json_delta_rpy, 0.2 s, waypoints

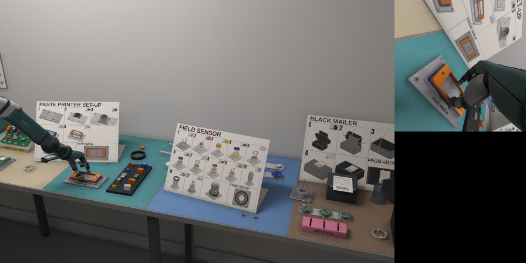R 414 612 842, 39 -1 -92, 5 100 1, 25, tips 14 19 124, 15 73 125, 6 45 63. Base. Camera 1326 -846 1835, -23 87 -43, 97 25 -1

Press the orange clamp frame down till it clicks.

{"arm": {"position": {"x": 0.3, "y": -1.6, "z": 1.2}, "rotation": {"roll": -0.2, "pitch": 0.2, "yaw": 0.0}, "grip": 0.11, "thumb": {"thumb_x": 2.4, "thumb_y": 22.6, "thumb_z": -5.2}, "index": {"index_x": 3.5, "index_y": -24.5, "index_z": -7.2}, "middle": {"middle_x": 0.0, "middle_y": -0.5, "middle_z": 0.4}}, "base": {"forward": 0.1, "left": 0.0, "turn_left": 0.0}}
